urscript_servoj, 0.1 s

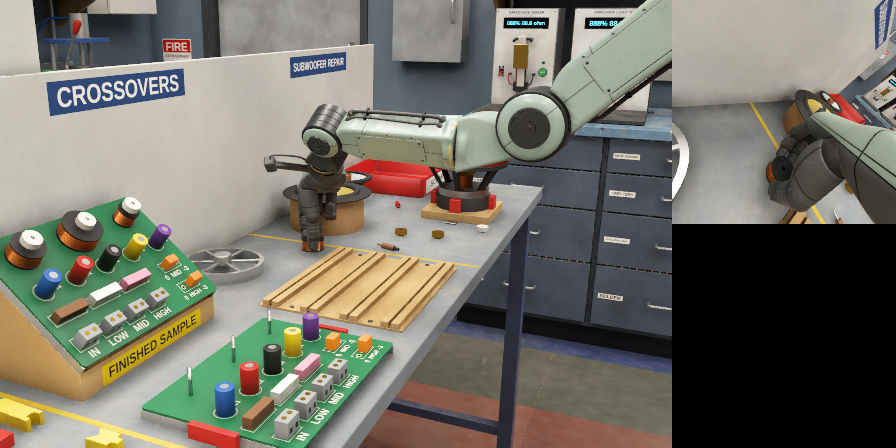R joints -28 41 50 -34 -71 63, 763 256 873, 2 -1 -100, 87 -48 3, 36, tips 20 30 148, 31 85 150, 8 85 149, -13 48 76. Torso joints 700. Base. Camera -332 948 1279, 79 -54 -28, -56 -83 0
servoj([-0.4924, 0.7148, 0.8686, -0.5867, -1.2377, 1.0952])
rq_move(175)
set_thumb([0.020, 0.030, 0.148])
set_index([0.031, 0.085, 0.150])
set_middle([0.008, 0.085, 0.149])
set_ring([-0.013, 0.048, 0.076])
set_torso([0.700])
set_base([0.000, 0.000, 0.0000])

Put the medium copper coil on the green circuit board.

servoj([-0.4926, 0.7123, 0.8959, -0.5824, -1.2580, 1.0812])
rq_move(209)
set_thumb([0.021, 0.048, 0.143])
set_index([0.030, 0.074, 0.148])
set_middle([0.008, 0.074, 0.146])
set_ring([-0.013, 0.048, 0.073])
